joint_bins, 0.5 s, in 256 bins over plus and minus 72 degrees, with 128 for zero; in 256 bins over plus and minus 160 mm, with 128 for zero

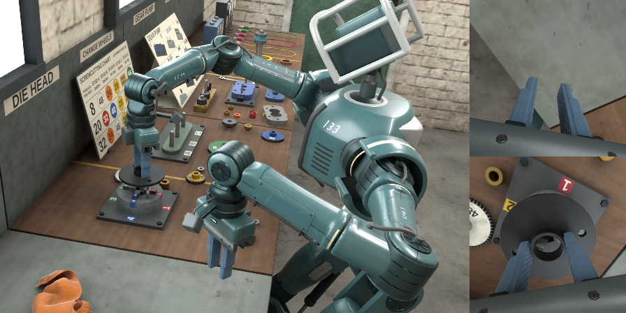R joints 110 9 -111 64 -63 84 27, 547 -41 114, -2 1 -100, -39 92 1, 39. L joints 111 74 -93 109 -79 105 -113, 395 371 151, 1 1 -100, 52 -85 -1, 25. Torso joints 328. Base. Camera 511 1096 760, -15 -87 -47, -99 12 9

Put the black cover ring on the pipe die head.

127 127 128 126 127 128 126 2 128 128 128 128 128 128 128 59 128 128 128 128
